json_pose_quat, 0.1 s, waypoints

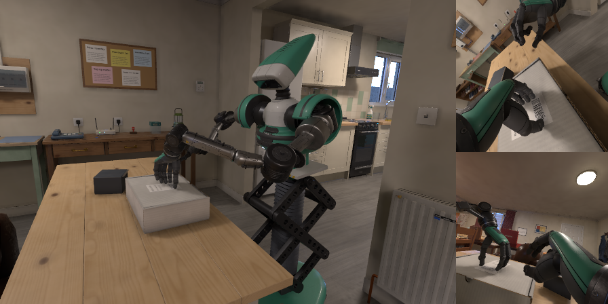R 477 -157 957, 66 59 -46, 60 -4 80, 23, tips 15 28 125, 24 65 126, 7 66 125, -10 40 66, -21 40 60. L 555 -9 893, 0 -1 -100, -5 100 -1, 49, tips 17 -13 124, 21 -78 126, 4 -77 125, -13 -77 122, -28 -80 109. Base. Camera 807 875 1205, -47 -86 -21, -88 48 3
{"right": {"position": [0.477, -0.157, 0.957], "rotation": [0.100, 0.513, 0.685, 0.508], "gripper": 0.023, "thumb": [0.015, 0.028, 0.125], "index": [0.024, 0.065, 0.126], "middle": [0.007, 0.066, 0.125], "ring": [-0.010, 0.040, 0.066], "little": [-0.021, 0.040, 0.060]}, "left": {"position": [0.555, -0.009, 0.893], "rotation": [0.002, -0.026, 1.000, -0.005], "gripper": 0.049, "thumb": [0.017, -0.013, 0.124], "index": [0.021, -0.078, 0.126], "middle": [0.004, -0.077, 0.125], "ring": [-0.013, -0.077, 0.122], "little": [-0.028, -0.080, 0.109]}, "base": [0.000, 0.000, 0.000]}

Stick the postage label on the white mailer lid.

{"right": {"position": [0.479, -0.157, 0.956], "rotation": [0.103, 0.510, 0.685, 0.510], "gripper": 0.024, "thumb": [0.014, 0.028, 0.125], "middle": [0.007, 0.065, 0.125], "little": [-0.021, 0.040, 0.059]}, "left": {"position": [0.568, -0.007, 0.886], "rotation": [0.000, -0.028, 1.000, -0.010], "gripper": 0.048, "thumb": [0.011, -0.014, 0.124], "index": [0.020, -0.077, 0.125], "middle": [0.004, -0.078, 0.125], "ring": [-0.012, -0.078, 0.122]}}
